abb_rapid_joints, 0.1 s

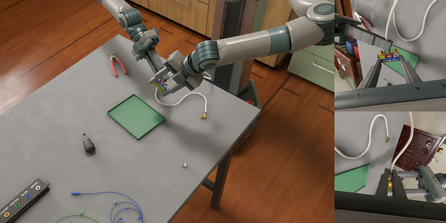R joints 72 23 -86 101 -109 26 -103, 623 174 135, 21 87 -44, -17 48 86, 10. L joints 101 52 -112 99 119 -41 51, 669 196 139, 21 -60 -77, -26 73 -64, 54. Torso joints 665. Camera 1288 821 1020, -48 -45 -76, -69 72 0
T_ROB_R: MoveAbsJ [72.3,22.6,-85.7,100.7,-109.4,26.4,-103.2], vmax, fine, tool0;
T_ROB_R: g_MoveTo 10.3;
T_ROB_L: MoveAbsJ [101.0,51.9,-112.3,98.9,118.9,-41.5,51.1], vmax, fine, tool0;
T_ROB_L: g_MoveTo 53.9;
Set_torso [664.9];

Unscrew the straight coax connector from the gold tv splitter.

T_ROB_R: MoveAbsJ [78.2,19.4,-88.0,102.2,-116.3,38.6,-97.2], vmax, fine, tool0;
T_ROB_R: g_MoveTo 0.2;
T_ROB_L: MoveAbsJ [107.8,44.5,-118.2,97.1,113.3,-49.6,61.7], vmax, fine, tool0;
T_ROB_L: g_MoveTo 44.1;
Set_torso [665.9];
